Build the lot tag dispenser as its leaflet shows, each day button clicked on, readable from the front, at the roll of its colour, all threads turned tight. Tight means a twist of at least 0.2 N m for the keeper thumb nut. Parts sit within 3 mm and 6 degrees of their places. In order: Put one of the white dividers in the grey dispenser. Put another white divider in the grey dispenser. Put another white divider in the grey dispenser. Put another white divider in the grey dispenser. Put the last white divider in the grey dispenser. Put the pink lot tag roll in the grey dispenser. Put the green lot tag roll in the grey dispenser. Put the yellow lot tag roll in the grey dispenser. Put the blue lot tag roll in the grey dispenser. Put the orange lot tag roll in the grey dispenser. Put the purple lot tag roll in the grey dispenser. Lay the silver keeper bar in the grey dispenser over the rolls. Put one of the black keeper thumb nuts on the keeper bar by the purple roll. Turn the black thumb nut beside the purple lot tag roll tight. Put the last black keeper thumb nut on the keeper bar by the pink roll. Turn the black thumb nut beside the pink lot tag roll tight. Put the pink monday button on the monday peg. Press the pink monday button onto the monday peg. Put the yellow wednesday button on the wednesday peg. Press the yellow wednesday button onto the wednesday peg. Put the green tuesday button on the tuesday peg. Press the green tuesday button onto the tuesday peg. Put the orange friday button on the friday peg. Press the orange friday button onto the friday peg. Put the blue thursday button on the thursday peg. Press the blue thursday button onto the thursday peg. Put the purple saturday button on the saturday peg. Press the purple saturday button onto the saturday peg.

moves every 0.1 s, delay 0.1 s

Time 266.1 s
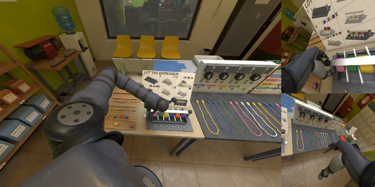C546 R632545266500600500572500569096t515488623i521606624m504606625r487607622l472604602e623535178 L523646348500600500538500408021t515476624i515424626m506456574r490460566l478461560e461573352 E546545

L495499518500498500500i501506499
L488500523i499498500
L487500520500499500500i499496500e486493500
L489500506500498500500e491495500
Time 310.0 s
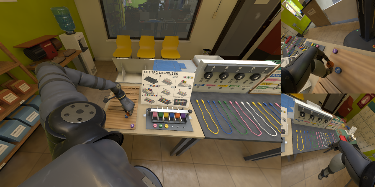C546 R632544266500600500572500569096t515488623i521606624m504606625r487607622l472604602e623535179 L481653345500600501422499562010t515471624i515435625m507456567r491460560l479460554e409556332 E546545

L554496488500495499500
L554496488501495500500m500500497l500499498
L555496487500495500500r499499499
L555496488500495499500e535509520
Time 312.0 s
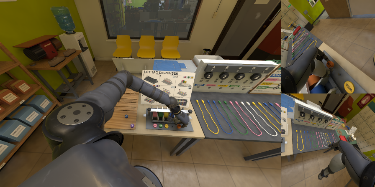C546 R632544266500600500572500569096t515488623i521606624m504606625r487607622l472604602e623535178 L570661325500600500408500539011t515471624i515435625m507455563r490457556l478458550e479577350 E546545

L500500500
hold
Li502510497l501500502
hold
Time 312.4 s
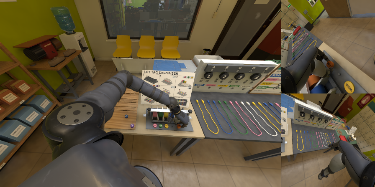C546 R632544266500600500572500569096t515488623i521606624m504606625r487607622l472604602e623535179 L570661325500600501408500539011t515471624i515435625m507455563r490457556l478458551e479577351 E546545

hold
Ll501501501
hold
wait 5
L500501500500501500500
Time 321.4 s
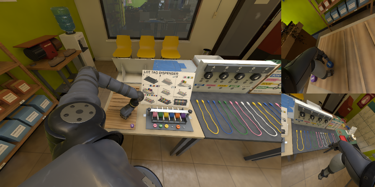C546 R632544266500600500572500569096t515488623i521606624m504606625r487607622l472604602e623535179 L473664347500600500591500542022t515479625i515428626m506457574r490460566l478461560e436570348 E546545

Lt501491498i501508498m500500499r500500499l501499499
Lt500494500i500506500m500499500r500500501l501500500
Lt500499500i500500501
Lt500498500i500501500r500499500
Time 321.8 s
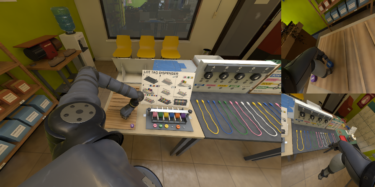C546 R632544266500600500572500569096t515488623i521606624m504606625r487607622l472604602e623535179 L473664347500600500591500542012t515471625i515434626m506456574r490460566l479461559e436570348 E546545

Lt501494498i501506498m500500497r500500497l500500498
Lt501492497i501508497
L500493500t501490497i501510497m500500497r500500497l501500497
L500480500m500500497r500500497l501499497
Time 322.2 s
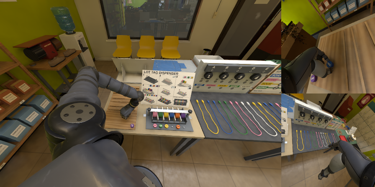C546 R632544266500600500572500569096t515488623i521606624m504606625r487607622l472604602e623535178 L473664347500600500591500542011t515471624i515434625m506456571r490460564l479461558e436570348 E546545

L501466500t501490498i501509498m500500497r500500497
L501456499500499500500m500500497r500500497l500500498
L509456497500494500500m500500497r500500497l500500498e493484499
L521463495500485500500
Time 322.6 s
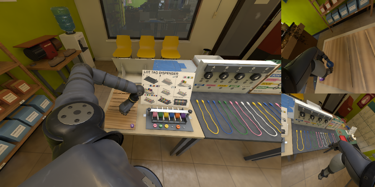C546 R632544266500600500572500569096t515488623i521606624m504606625r487607622l472604602e623535179 L474649347500600500590500543010t515470624i515434625m506456568r490460560l479461555e431565347 E546545

L532477493500478500500m500500497r500499497l500499498
L537493491499474500500
L539503490499473500500m500500497l500499498
L540506490500472500500
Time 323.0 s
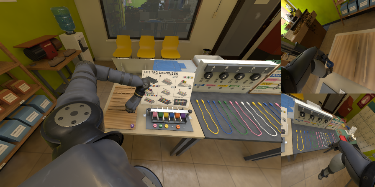C546 R632544266500600500572500569096t515488623i521606624m504606625r487607622l472604602e623535178 L487641344500600500572500570010t515470624i515434625m507456565r491459558l479460552e436563349 E546545

L540506490500472500500m500499498r499499499l500499499
L539505490500472500500
L539506490500473499500e518504504
L540506490500473499500r500498499
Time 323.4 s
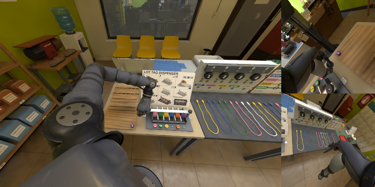C546 R632544266500600500572500569096t515488623i521606624m504606625r487607622l472604602e623535178 L504643339499600500538500593011t515470624i515434625m506455562r490458557l478459551e445567351 E546545

L540506490500472499500
L539506490500472499500
L539506491500472499500
L539505490500472499500
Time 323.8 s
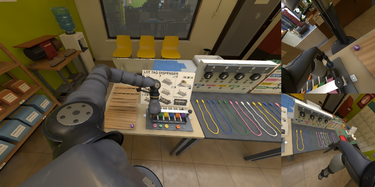C546 R632544266500600500572500569096t515488623i521606624m504606625r487607622l472604602e623535178 L521646335500600500498500600011t515470624i515434625m506455562r490457556l478459551e452569352 E546545

L539506490501472499500
L540506490501472499500e513504501
L540506490500472499500e514503501
L540505490500473499500e514504500
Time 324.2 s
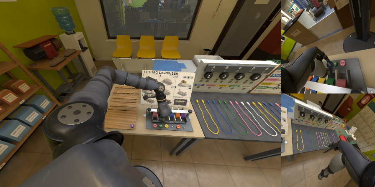C546 R632544266500600500572500569096t515488623i521606624m504606625r487607622l472604602e623535178 L538648331499600500458500591011t515470624i515434625m506455562r490457556l478459551e458572353 E546545

L539507490501473499500e517503500
L537510491501473499500
L532515492501478499500
L523521494501484499500
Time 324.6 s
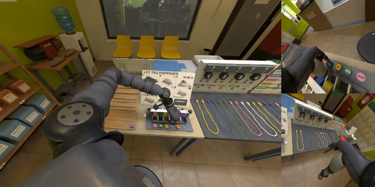C546 R632544266500600500572500569096t515488623i521606624m504606625r487607622l472604602e623535178 L555652327499600500427500568011t515470624i515434625m506455562r490457556l478459551e465574353 E546545

L513524496500490499500
L505520499
L501513500501499499500
L500506500
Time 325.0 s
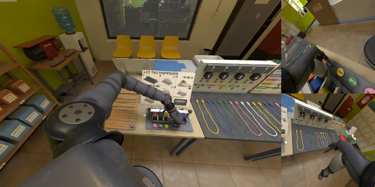C546 R632544266500600500572500569096t515488623i521606624m504606625r487607622l472604602e623535178 L560660325500600500419500559011t515470624i515434625m506455562r490457556l478459551e471578351 E546545

hold
hold
Lt500491498l501501501
hold
hold
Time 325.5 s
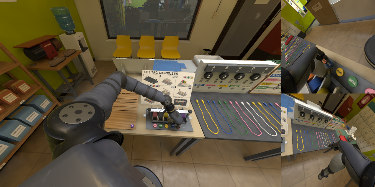C546 R632544266500600500572500569096t515488623i521606624m504606625r487607622l472604602e623535179 L560661325500600500419500559011t515470624i515434625m506455562r490457556l478459551e471579351 E546545

Ll501501501
Lt501490498
hold
hold
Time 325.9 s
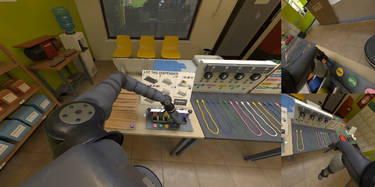C546 R632544266500600500572500569096t515488623i521606624m504606625r487607622l472604602e623535178 L560661325500600501419500559011t514470624i515434625m506455562r490457556l479460552e471579351 E546545

hold
hold
L499500500500498500500
L499501500500496500500
L499501501500495500500e499497501
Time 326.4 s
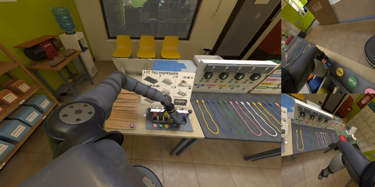C546 R632544266500600500572500569096t515488623i521606624m504606625r487607622l472604602e623535178 L560661325500600501418500558011t514470625i515434625m506455562r490457556l479460552e471579351 E546545

L498501501500495500500e499495502
L499503501500496500500
L499505500
L500505500500499500500
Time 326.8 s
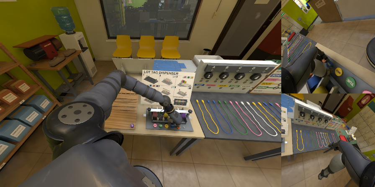C546 R632544266500600500572500569096t515488623i521606624m504606625r487607622l472604602e623535179 L559662326500600501415500552011t514470625i515434625m506455562r490457556l479460552e470577352 E546545

L500505500
L500504500
hold
hold
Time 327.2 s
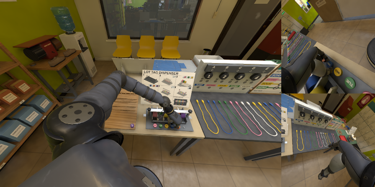C546 R632544266500600500572500569096t515488623i521606624m504606625r487607622l472604602e623535179 L559664326500600501414500551011t514470625i515434625m506455562r490457556l479460552e471578351 E546545

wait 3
Lt501495499i501505499l500500501
Lt501500500i500501500l500500501
Lt500502500i500498500l501500500
Lt500503500i500497500l501500500
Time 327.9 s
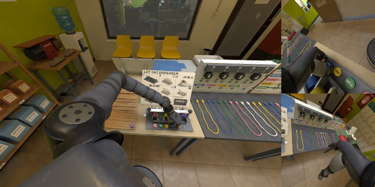C546 R632544266500600500572500569096t515488623i521606624m504606625r487607622l472604602e623535179 L559664326500600501414500551012t514471625i515434625m506455562r490457556l479460553e471578351 E546545

Lt500504500i500496500
hold
Lt500504500i500499500m500501505r500502503l500500503
Lm500502507r500501503l500501503
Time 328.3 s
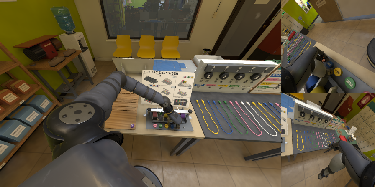C546 R632544266500600500572500569096t515488623i521606624m504606625r487607622l472604602e623535179 L559664326500600501414500551018t514475625i515430625m506455562r490457556l479460552e471578351 E546545

Lt501502500m500502508r500502506l500501503
Lm500500506r500501503l501501503
Lm500500502l500500502
Li500499500m500500502r500500502l500500502
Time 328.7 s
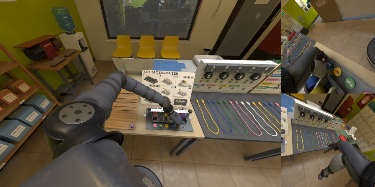C546 R632544266500600500572500569096t515488623i521606624m504606625r487607622l472604602e623535179 L559664326500600501414500551019t515477625i515430625m507457571r490459561l479461556e471578351 E546545

L499496500m500500502
L499491500r500500502l501500502
L501488500m500499502r500500502
L503489499r500500502l500499501
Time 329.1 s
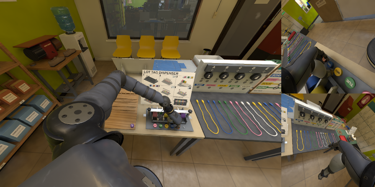C546 R632544266500600500572500569096t515488623i521606624m504606625r487607622l472604602e623535179 L559662326500600501414500551020t515477625i515429625m507457573r490459563l479462558e470577351 E546545

L509493496i500501500
L518497491r500501501
L519500491r500501501
L511502495
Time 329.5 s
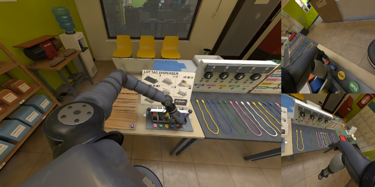C546 R632544266500600500572500569096t515488623i521606624m504606625r487607622l472604602e623535179 L563659324500600500414500551020t515477625i515429625m507456574r490459565l478461559e474577351 E546545

L502504499
L499506500
L499506500
L499507500
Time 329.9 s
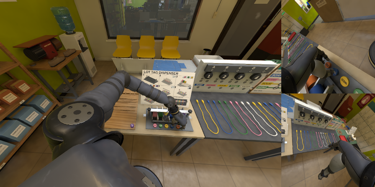C546 R632544266500600500572500569096t515488623i521606624m504606625r487607622l472604602e623535179 L566660323500600501414500551020t515478625i515429625m507456574r490460566l478461559e476578351 E546545

L499508500
hold
Lt500499500
hold
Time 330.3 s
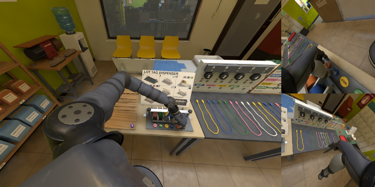C546 R632544266500600500572500569096t515488623i521606624m504606625r487607622l472604602e623535179 L566661323500600501414499551020t515478625i515429625m507456574r490460566l478461559e477578351 E546545

hold
L499493500t500501500i500498500e498493502
L499477500e495484505
L500458501499499499500i500499500e490477507
L496451500500496500500e486474507
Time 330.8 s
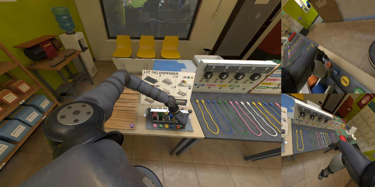C546 R632544266500600500572500569096t515488623i521606624m504606625r487607622l472604602e623535178 L566657323500600501414499551021t515478624i515428625m507456574r490460566l478461559e476575352 E546545

L488459501500487500500e479475506
L481474503500477500500
L477491504500472500500
L477501504499471500500
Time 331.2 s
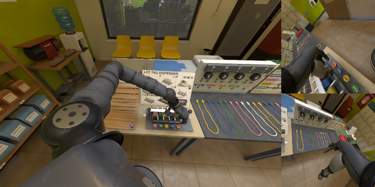C546 R632544266500600500572500569096t515488623i521606624m504606625r487607622l472604602e623535179 L561641324500600501406499535022t515478624i515428625m507456574r490460566l478461559e467565354 E546545

L477506504499471500500
L477507504500471500500
L478507504500471500500
L478507504500470500500
